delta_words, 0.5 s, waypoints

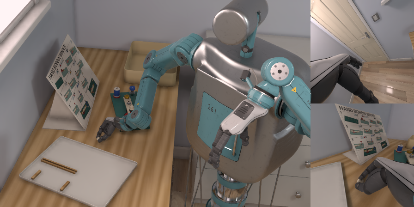R -178 1159 1477, -61 75 -25, -37 1 93, 3, tips 15 34 124, 16 59 126, 7 44 65. L 215 684 839, 0 100 0, 76 0 65, 96, tips 15 12 123, 21 -106 124, 4 -106 125. Base. Camera 1188, 3 55 83, 100 -5 0

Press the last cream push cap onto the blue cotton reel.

R right 6 down 4 away 7 tipnear 7 tipleft 18 close 3t501512497i502487496m500501498 L right 0
